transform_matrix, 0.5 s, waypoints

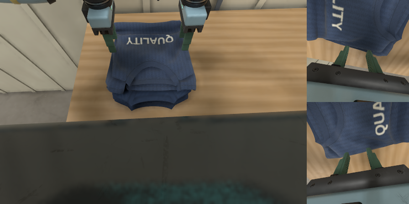R 527 -120 975, 1 -1 -100, 100 0 1, 46. L 528 107 977, 1 0 -100, -100 0 -1, 46. Base. Head -3 66. Camera 167 -3 1302, 41 -2 -91, -5 -100 0
right matrix: -0.001 1.000 0.009 0.527 1.000 0.001 -0.014 -0.120 -0.014 0.009 -1.000 0.975; gripper: 0.046
left matrix: 0.003 -1.000 0.015 0.528 -1.000 -0.003 0.002 0.107 -0.002 -0.015 -1.000 0.977; gripper: 0.046
base: 0.000 0.000 0.000
head: -0.050 1.149

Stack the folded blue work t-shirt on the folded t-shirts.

right matrix: -0.001 1.000 0.008 0.480 1.000 0.001 -0.006 -0.115 -0.006 0.008 -1.000 0.957
left matrix: 0.003 -1.000 0.008 0.481 -1.000 -0.003 0.002 0.102 -0.002 -0.008 -1.000 0.960
